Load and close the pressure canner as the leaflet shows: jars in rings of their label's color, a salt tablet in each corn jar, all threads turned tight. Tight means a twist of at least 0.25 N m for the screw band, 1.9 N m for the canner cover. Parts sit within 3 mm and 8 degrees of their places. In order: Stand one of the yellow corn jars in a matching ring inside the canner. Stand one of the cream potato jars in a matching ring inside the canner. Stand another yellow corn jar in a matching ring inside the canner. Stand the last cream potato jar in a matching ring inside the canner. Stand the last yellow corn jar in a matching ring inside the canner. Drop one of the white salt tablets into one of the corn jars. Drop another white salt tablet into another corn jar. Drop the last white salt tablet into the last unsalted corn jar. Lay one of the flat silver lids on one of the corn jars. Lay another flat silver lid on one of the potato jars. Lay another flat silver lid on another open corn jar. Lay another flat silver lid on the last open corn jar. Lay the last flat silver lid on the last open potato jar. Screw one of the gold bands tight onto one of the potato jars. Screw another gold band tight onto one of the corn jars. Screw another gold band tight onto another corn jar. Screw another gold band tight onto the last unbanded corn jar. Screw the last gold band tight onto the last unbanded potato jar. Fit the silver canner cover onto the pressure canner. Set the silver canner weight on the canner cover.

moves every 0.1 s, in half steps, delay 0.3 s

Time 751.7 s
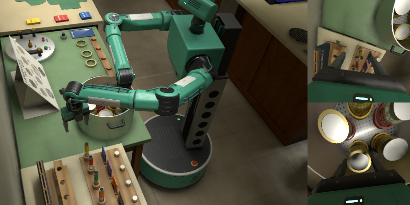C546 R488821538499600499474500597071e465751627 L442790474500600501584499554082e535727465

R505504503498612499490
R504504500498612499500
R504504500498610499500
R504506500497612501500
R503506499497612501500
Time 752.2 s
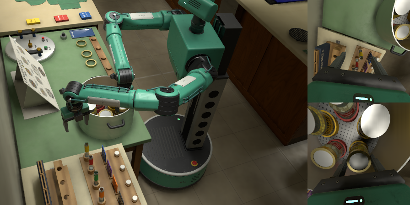C546 R488821539499600500565500576072e466748627 L442790474500600501584499554082e535727465

R503506499497612501500e503488499
R502506501497612501500
R500506500499612502500
R500506500499612502500
R500506500499612502500
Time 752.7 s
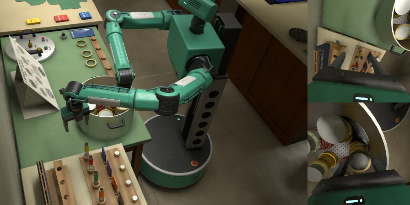C546 R489821539500600500599500484072e466746627 L442791474500600501584499554082e535728465

R498506499501612503500
R498506499501612503500
R497508501501612503500
R498508504501612503500
R498508504501612503500
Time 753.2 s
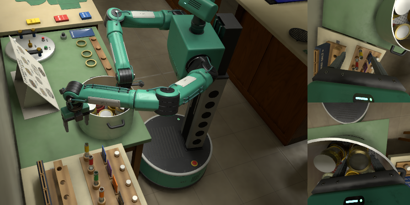C546 R489821538501600499538499407071e467743626 L442790474500600501584499554082e535728465

R498508504502612501500
R497508505502612501500
R498506504504604502500
R500506504504566500500
R499506506503526499500
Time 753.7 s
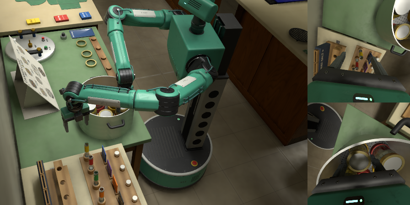C546 R489821538500600498441498420071e468738625 L442790473500600501584499554082e535728465

hold
hold
R500506504503500499510
hold
hold
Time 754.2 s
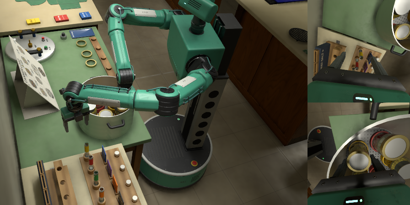C546 R489821538499600498414498449071e469736624 L442790473500600501584499554082e535728465

R503496504
R503496504500494500500
R503494504500462500500
R501492503500426500500
R501494503500402500500
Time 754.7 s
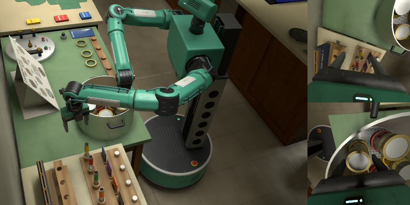C546 R488822538500600499414499448081e469736624 L442790474500600501584499554082e535728465

R502498501500394500500
R502498501500390500500
R501498503500388500500
R501498503500388500500
R501498503500390500500
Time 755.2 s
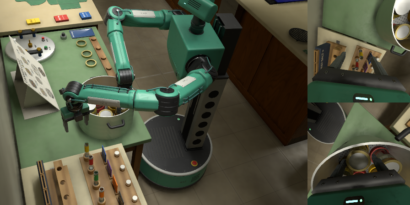C546 R489821538500600500474500403081e468739625 L442790474500600501584499554082e535728465

R501498503500390500500e497512501
R504500502500390500500
R504500502498390499500
R502498501498396499460
R501498503500434500460
